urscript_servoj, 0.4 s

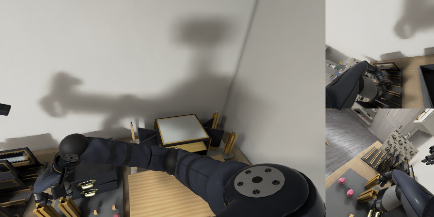R joints 47 17 -49 102 50 -80 0, 506 30 183, 0 0 -100, 50 87 0, 42, tips 15 18 125, 24 75 126, 6 75 126, -10 40 66, -22 39 59. L joints 95 26 -91 77 59 -71 61, 702 127 310, 5 2 -100, -99 -10 -6, 17, tips 15 -31 125, 24 -63 126, 6 -63 126, -10 -40 66, -22 -39 59. Torso joints 759. Base. Head -43 35. Camera 115 -60 688, 60 -56 -57, -68 -73 0
servoj([0.8154, 0.2887, -0.8637, 1.7805, 0.8662, -1.3983, -0.0049]) # right
rq_move(143) # right
set_thumb([0.015, 0.018, 0.125]) # right
set_index([0.024, 0.075, 0.126]) # right
set_middle([0.006, 0.075, 0.126]) # right
set_ring([-0.010, 0.040, 0.066]) # right
set_little([-0.022, 0.039, 0.059]) # right
servoj([1.6560, 0.4601, -1.5861, 1.3424, 1.0285, -1.2476, 1.0722]) # left
rq_move(210) # left
set_thumb([0.015, -0.031, 0.125]) # left
set_index([0.024, -0.063, 0.126]) # left
set_middle([0.006, -0.063, 0.126]) # left
set_ring([-0.010, -0.040, 0.066]) # left
set_little([-0.022, -0.039, 0.059]) # left
set_torso([0.759])
set_base([0.000, 0.000, 0.0000])
set_head([-0.7507, 0.6098])

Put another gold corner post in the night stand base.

servoj([0.7840, 0.2936, -0.8771, 1.7598, 0.8458, -1.3558, -0.0253]) # right
rq_move(144) # right
set_middle([0.006, 0.076, 0.126]) # right
set_middle([0.006, -0.064, 0.126]) # left
set_little([-0.022, -0.039, 0.060]) # left
set_base([0.000, 0.000, -0.0002])
